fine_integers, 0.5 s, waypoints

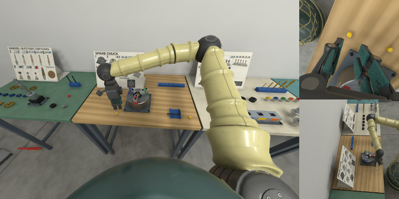R 598 65 949, 0 0 -100, 99 -11 0, 34. Base. Head -15 45. Camera 129 -21 1426, 68 -18 -71, -26 -97 0
59824,6505,94918,23354,20955,-9,3398,0,0,0,-2610,7848

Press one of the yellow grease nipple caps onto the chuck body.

59425,8889,90718,23112,21243,63,3399,-15,5,3,-2437,7785
